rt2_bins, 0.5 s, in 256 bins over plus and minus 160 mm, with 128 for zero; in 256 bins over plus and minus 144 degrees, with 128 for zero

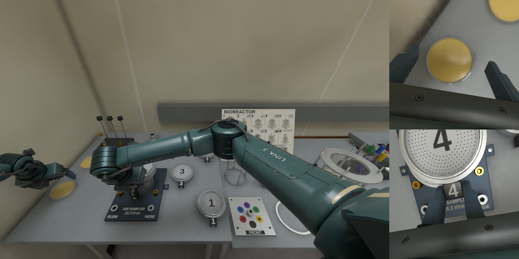R 488 60 122, 36 -13 -92, -33 -94 0, 25. L 656 377 61, 42 4 -91, 10 -100 0, 100. Base. Camera 113 -30 572, 78 -28 -56, -34 -94 0

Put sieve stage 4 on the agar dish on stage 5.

0 127 139 112 128 128 128 220 128 129 101 128 128 128 23 128 128 128
